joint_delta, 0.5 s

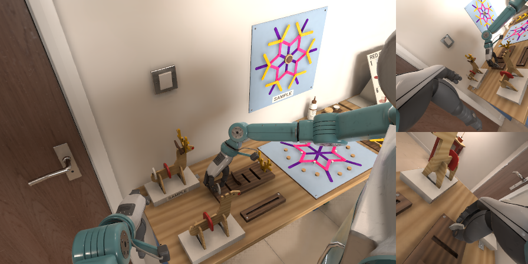R joints 47 23 -45 54 75 -57 -59, 549 -174 45, 0 0 -100, 42 91 0, 16, tips 15 31 125, 21 62 126, 4 63 126. L joints 81 65 -85 111 87 -34 -6, 496 197 287, 17 -19 -97, -62 74 -26, 96, tips 15 12 123, 21 -106 124, 4 -106 125. Torso joints 384. Base. Camera 131 407 833, 52 -61 -60, -80 -60 -7

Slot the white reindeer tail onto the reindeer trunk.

R500500500501500500501484t500510500i500489500m500489500 B500500500
